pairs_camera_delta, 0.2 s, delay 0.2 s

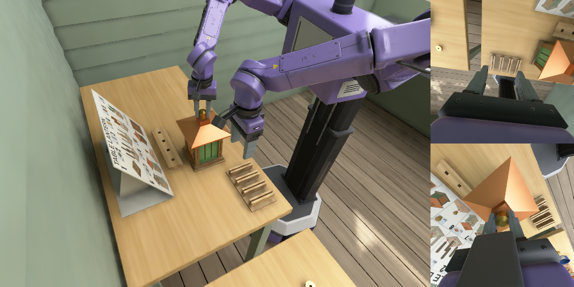R -46 -113 903, -2 69 72, 100 1 3, 29. L 75 7 696, -2 69 72, -43 -65 62, 60. Base. Camera 806, 2 -69 -72

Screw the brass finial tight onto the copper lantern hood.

R: position x=+0 y=+0 z=+1 rotation rx=-1.6 ry=+43.3 rz=+44.2 grip=-4 | L: position x=+0 y=+0 z=+0 rotation rx=-0.1 ry=+0.0 rz=+0.0 | base forward=+0 left=+0 turn_left=+0.0
